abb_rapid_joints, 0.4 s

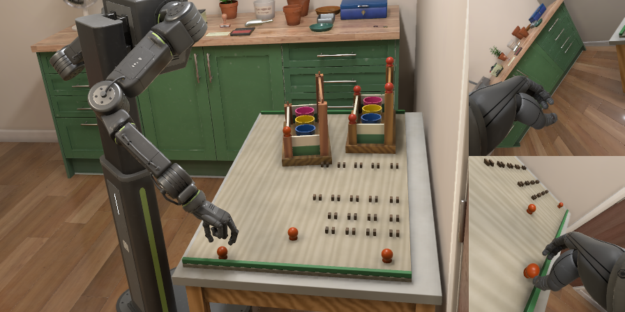R joints -63 -2 55 91 90 -29 -51, -73 -526 72, 0 0 -100, 69 -72 0, 41, tips 13 13 104, 20 66 106, 5 66 106, -8 34 55, -18 33 50. L joints -51 26 53 132 45 -65 12, 239 495 249, -1 3 -100, -90 -43 -1, 16, tips 12 -25 105, 20 -53 106, 5 -54 105, -8 -34 56, -18 -33 50. Torso joints 865. Base. Camera -661 -1671 910, 45 79 -43, 84 -54 -10
T_ROB_R: MoveAbsJ [-62.9,-1.6,55.3,91.0,90.0,-29.5,-50.8], vmax, fine, tool0;
T_ROB_R: g_MoveTo 40.5;
T_ROB_R: Set_thumb [12.6,12.9,104.3];
T_ROB_R: Set_index [19.7,66.0,105.6];
T_ROB_R: Set_middle [5.4,65.9,105.5];
T_ROB_R: Set_ring [-8.1,34.1,55.4];
T_ROB_R: Set_little [-17.8,32.8,49.7];
T_ROB_L: MoveAbsJ [-51.5,26.2,53.3,132.1,44.6,-64.7,12.1], vmax, fine, tool0;
T_ROB_L: g_MoveTo 15.5;
T_ROB_L: Set_thumb [12.2,-25.3,104.5];
T_ROB_L: Set_index [19.7,-53.3,105.6];
T_ROB_L: Set_middle [5.0,-53.6,105.2];
T_ROB_L: Set_ring [-8.3,-33.6,55.8];
T_ROB_L: Set_little [-18.1,-32.9,50.5];
Set_torso [864.8];
Set_base [0.0,0.0,0.0];

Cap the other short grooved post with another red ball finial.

T_ROB_R: MoveAbsJ [-61.4,-1.3,55.1,89.1,90.5,-29.2,-52.6], vmax, fine, tool0;
T_ROB_R: g_MoveTo 40.3;
T_ROB_R: Set_thumb [12.7,13.4,104.2];
T_ROB_R: Set_index [19.7,66.1,105.6];
T_ROB_R: Set_middle [5.4,66.0,105.5];
T_ROB_R: Set_ring [-8.5,34.2,54.6];
T_ROB_R: Set_little [-17.5,32.9,49.0];
T_ROB_L: Set_thumb [12.2,-25.4,104.5];
T_ROB_L: Set_index [19.7,-53.2,105.7];
T_ROB_L: Set_middle [4.3,-53.7,105.2];
T_ROB_L: Set_ring [-8.1,-33.6,55.4];
T_ROB_L: Set_little [-17.6,-32.7,50.1];
Set_base [0.0,-0.1,0.0];
